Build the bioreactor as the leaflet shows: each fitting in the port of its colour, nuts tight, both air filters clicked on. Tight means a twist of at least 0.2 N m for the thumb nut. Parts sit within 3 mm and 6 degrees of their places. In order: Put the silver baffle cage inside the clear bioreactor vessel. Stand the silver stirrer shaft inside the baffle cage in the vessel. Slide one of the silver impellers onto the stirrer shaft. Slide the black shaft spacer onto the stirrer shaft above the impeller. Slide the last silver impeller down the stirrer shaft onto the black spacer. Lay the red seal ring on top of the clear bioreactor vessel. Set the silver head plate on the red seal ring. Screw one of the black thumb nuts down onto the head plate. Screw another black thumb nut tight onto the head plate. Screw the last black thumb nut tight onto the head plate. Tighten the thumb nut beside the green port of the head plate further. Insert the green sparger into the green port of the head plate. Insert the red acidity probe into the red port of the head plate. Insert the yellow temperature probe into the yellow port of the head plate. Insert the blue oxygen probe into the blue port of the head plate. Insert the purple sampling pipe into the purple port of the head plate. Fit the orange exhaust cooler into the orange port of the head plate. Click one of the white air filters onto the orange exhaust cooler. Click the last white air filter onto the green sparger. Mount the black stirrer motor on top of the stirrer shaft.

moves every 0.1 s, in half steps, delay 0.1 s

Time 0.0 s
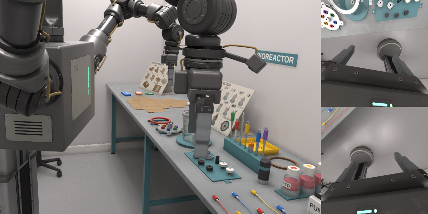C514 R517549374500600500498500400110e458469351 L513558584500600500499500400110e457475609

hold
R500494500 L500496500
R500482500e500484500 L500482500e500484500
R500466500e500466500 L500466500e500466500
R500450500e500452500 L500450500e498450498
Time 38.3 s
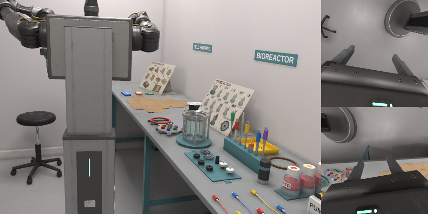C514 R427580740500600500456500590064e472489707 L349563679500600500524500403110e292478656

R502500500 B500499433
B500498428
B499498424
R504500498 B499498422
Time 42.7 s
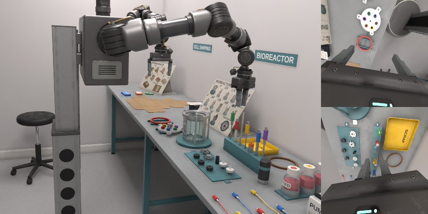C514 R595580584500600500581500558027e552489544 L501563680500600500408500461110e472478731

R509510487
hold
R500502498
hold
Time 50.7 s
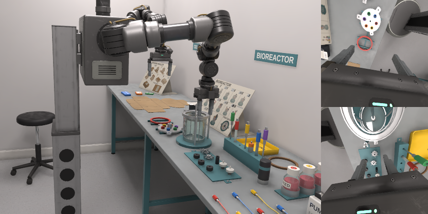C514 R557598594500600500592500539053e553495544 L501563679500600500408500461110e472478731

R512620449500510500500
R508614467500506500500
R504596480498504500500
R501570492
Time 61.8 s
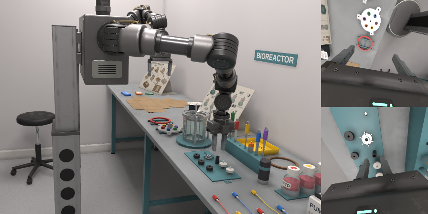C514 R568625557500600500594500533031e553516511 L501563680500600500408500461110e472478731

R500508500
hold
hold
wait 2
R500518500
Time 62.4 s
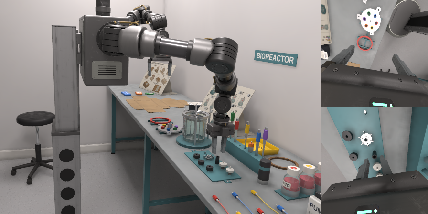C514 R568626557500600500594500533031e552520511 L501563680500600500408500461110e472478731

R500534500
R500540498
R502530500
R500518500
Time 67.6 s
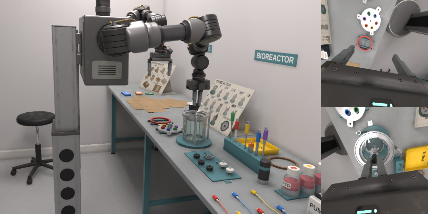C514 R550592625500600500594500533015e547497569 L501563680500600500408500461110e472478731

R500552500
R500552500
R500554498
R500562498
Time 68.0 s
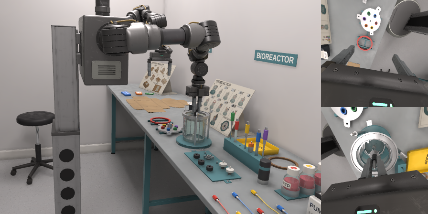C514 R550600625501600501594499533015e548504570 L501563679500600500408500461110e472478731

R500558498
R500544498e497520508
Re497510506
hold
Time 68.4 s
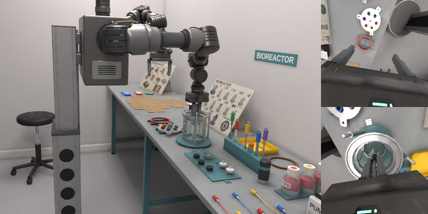C514 R550607625501600501594499533015e547509571 L501563680500600500408500461110e472478731

hold
R500514498
R500510498
R500506498
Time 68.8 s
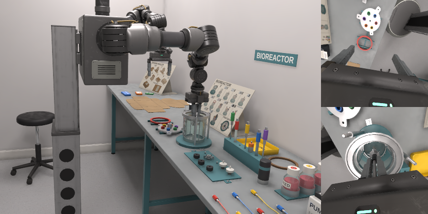C514 R550607625501600501594499533015e547509571 L501563680500600500408500461110e472478731

R500502498500500502511
hold
hold
hold
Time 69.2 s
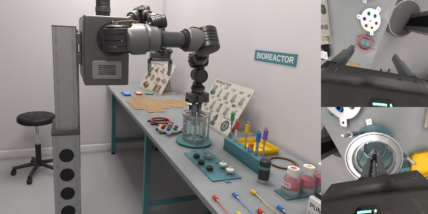C514 R550607625500600501594500533023e548509571 L501563680500600500408500461110e472478731

hold
hold
hold
hold
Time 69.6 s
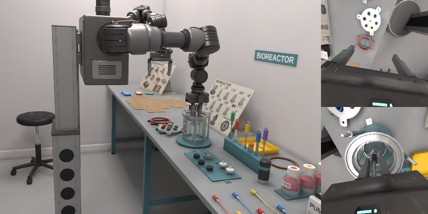C514 R550607625500600500594500533026e547509571 L501563680500600500408500461110e472478731

hold
hold
R500474500
R500446500
R500414500
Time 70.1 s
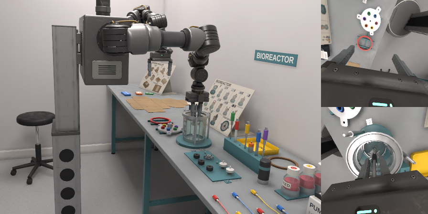C514 R550604625500600500594500533026e548508571 L501563680500600500408500461110e472478731

R498402498
R501408492498496500500
R502436478498490500506
R510474449500474500500
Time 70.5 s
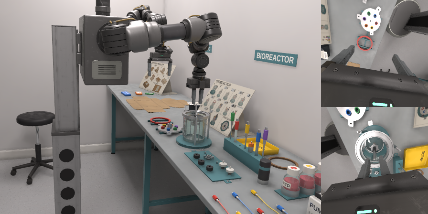C514 R550587624500600500594500534026e548496568 L501563680500600500408500461110e472478731

R517504417500456500512e520480426
R522534394500444502500
R523550382500438502506
R521562382500438500500
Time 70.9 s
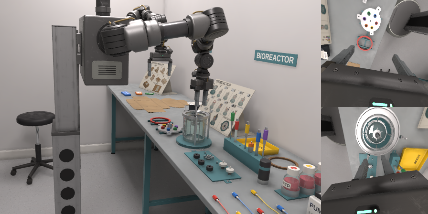C514 R553589608500600500580500561043e551492555 L501563680500600500408500461110e472478731

R521570386500438500505
R520580390500442500500e513538415
R520586396500444500503e508538424
R517594403500448500500e506562424
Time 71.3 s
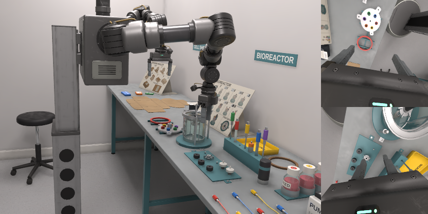C514 R557603586500600500549500587052e554498537 L501563680500600500408500461110e472478731

R515598417500454500500e504586428
R513592437500466500500e498588443
R509582457500478498500e494584459
R505560476500488498500
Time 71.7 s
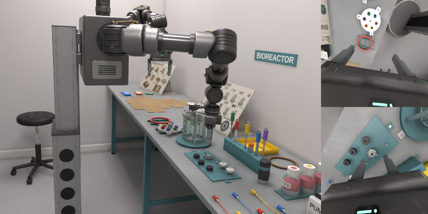C514 R560621571499600500523500597052e555512523 L501563679500600500408500461110e472478731

R501544488500494498503
R500528496
R500520500
R500510500500500500500
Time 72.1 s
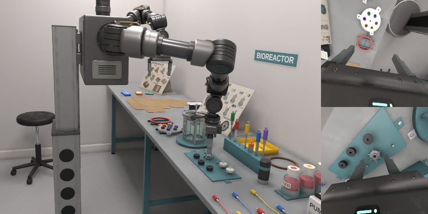C514 R560630568500600500519500598055e554521521 L501563680500600500408500461110e472478731

hold
hold
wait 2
R494478501
R486452502
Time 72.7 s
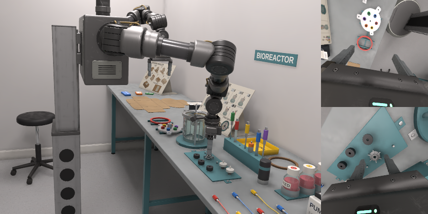C514 R560631568500600500519500598055e554522521 L501563680500600500408500461110e472478731

R477424506
R467412506
R467414506
R471430505
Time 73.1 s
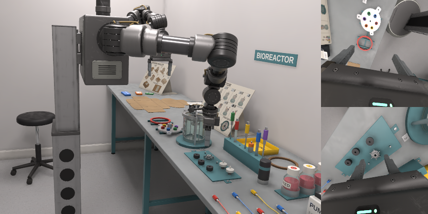C514 R556618569500600501519499598055e554514518 L501563680500600500408500461110e472478731

R479450504
R484466502
R488480503e500480504
R490488503
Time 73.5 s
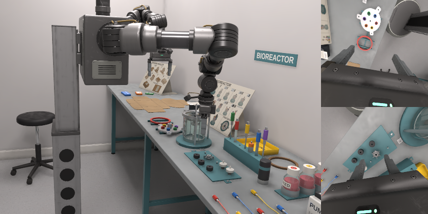C514 R552607570500600501519499598055e554507517 L501563680500600500408500461110e472478731

hold
R498498500
hold
hold
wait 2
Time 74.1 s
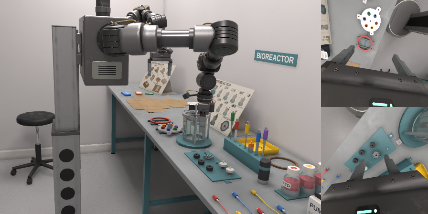C514 R551606570500600500519500598055e554505518 L501563680500600500408500461110e472478731

R506508499
R512520497
R525548495
R533572494
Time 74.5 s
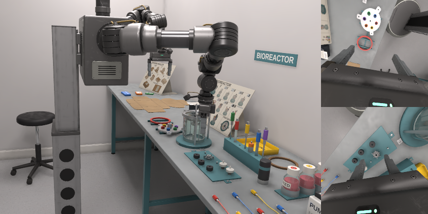C514 R552608570500600500519500598055e554506518 L501563680500600500408500461110e472478731

R535588494
R533586494
R525568495
R517548496e499528510
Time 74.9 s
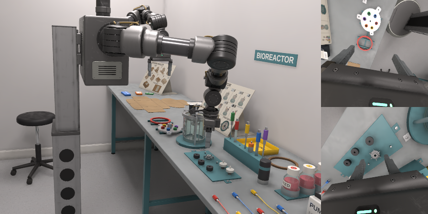C514 R559624569499600500519500598055e554518519 L501563680500600500408500461110e472478731

R508530499
R504520498
R502510500
hold
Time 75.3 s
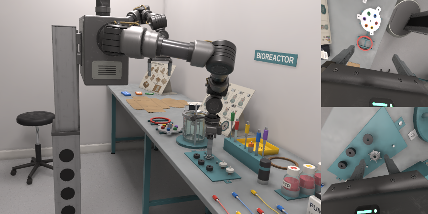C514 R561630568500600500519500598055e554522521 L501563680500600500408500461110e472478731

R500500500
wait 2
R494478501
R486454502
R477426506
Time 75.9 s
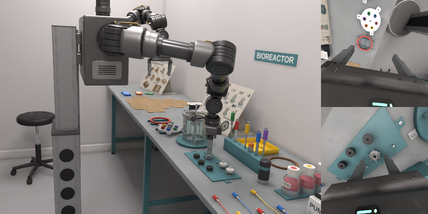C514 R560629568500600500519500598055e554522520 L501563680500600500408500461110e472478731

R467412506
R467414506
R471428505
R477448504e498460502
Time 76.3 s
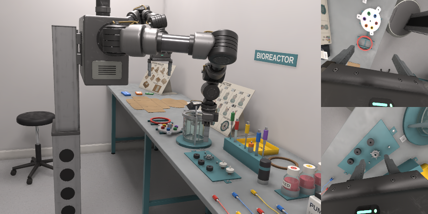C514 R555614569500600501519499598055e554512518 L501563680500600500408500461110e472478731

R484464502
R488480503
R492488503
R494496501
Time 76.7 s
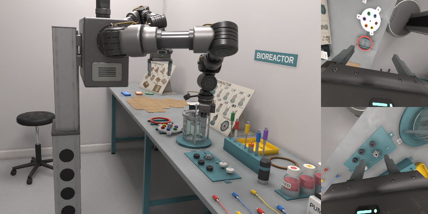C514 R552606570500600501519499598055e554506517 L501563680500600500408500461110e471478730

hold
hold
hold
hold
R506508499
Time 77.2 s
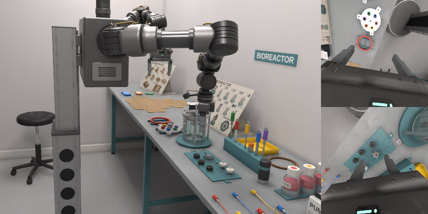C514 R551605570500600500519500598055e554505518 L501563680500600500408500461110e471478730

R512522497
R523548494
R531572493
R535586494
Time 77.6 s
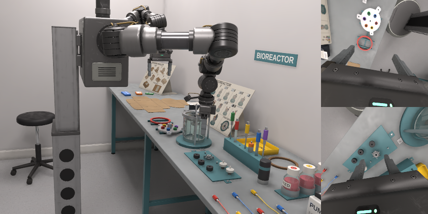C514 R553610570500600500519500598055e554508518 L501563680500600500408500461110e471478730

R533586494
R525570495
R516550498
R510530499
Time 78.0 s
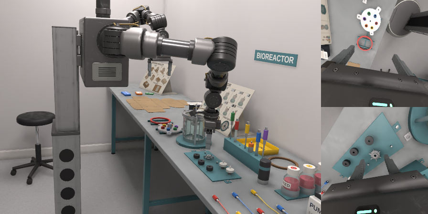C514 R559626569499600500519500598055e554520519 L501563680500600500408500461110e471478730

R506520501
R502510500e501500508
R500504500e501496506
hold
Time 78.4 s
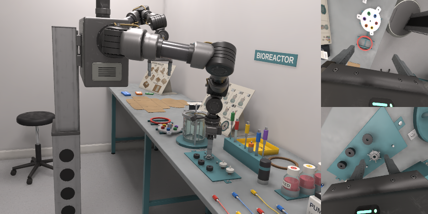C514 R561631568500600500519500598055e554523521 L501563680500600500408500461110e471478730

hold
hold
R494478499
R486454502
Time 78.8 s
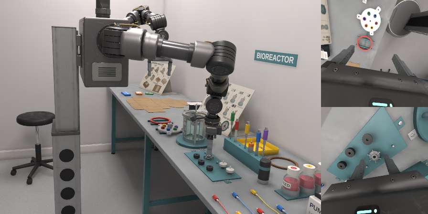C514 R560630569500600500519500598055e554523521 L501563680500600500408500461110e471478730

R475424505
R467412506
R467414506
R471430505
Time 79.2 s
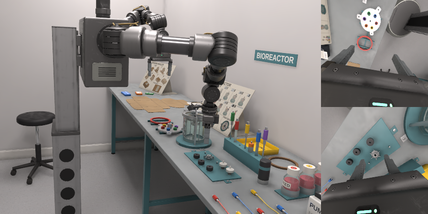C514 R556616570500600501519499598055e554515518 L501563680500600500408500461110e471478730

R479450504
R484464502
R488480501
R492488503
